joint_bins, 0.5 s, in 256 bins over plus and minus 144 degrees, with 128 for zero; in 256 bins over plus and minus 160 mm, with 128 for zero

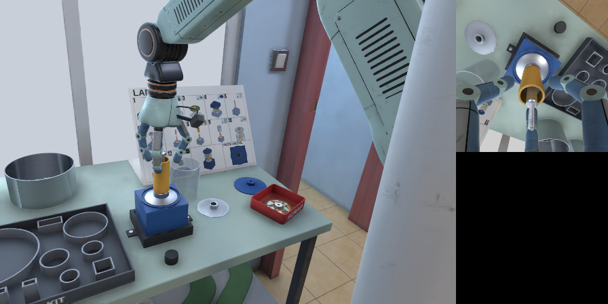R joints -19 28 91 -2 56 -74, 501 175 186, 0 0 -100, -7 100 0, 55, tips 0 -36 146, 30 18 147, -31 17 147. Torso joints 309. Camera -107 358 503, 79 -46 -41, -46 -88 10

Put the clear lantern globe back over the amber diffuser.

128 124 122 128 138 128 179 128 120 128 135 132 128 121 132 128 128
